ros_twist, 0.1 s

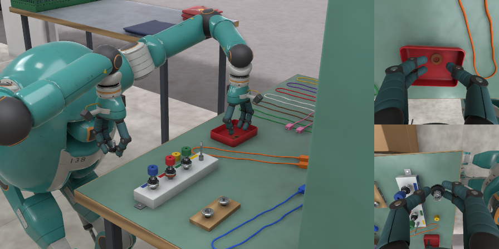R 334 -70 124, 1 1 -100, -100 -2 -1, 21, tips 0 -20 145, 12 18 146, -12 19 146. L 398 379 43, 0 0 -100, -4 -100 0, 37, tips 0 28 145, 12 -26 147, -12 -27 147. Base. Camera 1192 -771 704, -60 68 -42, 75 66 0

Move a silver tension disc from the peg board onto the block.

right_twist: {linear: {x: 0.000, y: 0.000, z: 0.000}, angular: {x: 0.00, y: 0.00, z: 0.00}}
right_gripper: {position: 0.006}
right_thumb: {thumb_x: 0.000, thumb_y: 0.000, thumb_z: 0.000}
right_index: {index_x: 0.000, index_y: 0.000, index_z: 0.000}
right_middle: {middle_x: 0.000, middle_y: 0.000, middle_z: 0.000}
left_twist: {linear: {x: 0.058, y: -0.097, z: 0.097}, angular: {x: 0.00, y: 0.00, z: 0.00}}
left_gripper: {position: 0.040}
left_thumb: {thumb_x: 0.000, thumb_y: 0.000, thumb_z: 0.000}
left_index: {index_x: 0.000, index_y: 0.000, index_z: 0.000}
left_middle: {middle_x: 0.000, middle_y: 0.000, middle_z: 0.000}
cmd_vel: {linear: {x: 0.000, y: 0.000}, angular: {z: 0.00}}
